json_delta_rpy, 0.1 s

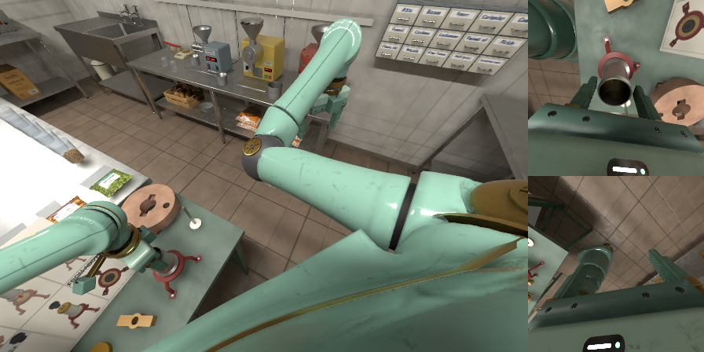R 430 -374 349, 0 0 -100, 0 -100 0, 110. L 338 182 175, -1 0 -100, 87 50 -1, 65. Base. Camera 101 -33 682, 55 -27 -79, -44 -90 0

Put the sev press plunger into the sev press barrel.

{"left": {"position": {"x": 1.4, "y": -1.8, "z": 13.0}, "rotation": {"roll": -0.1, "pitch": 0.0, "yaw": 3.7}, "grip": 0.55}}
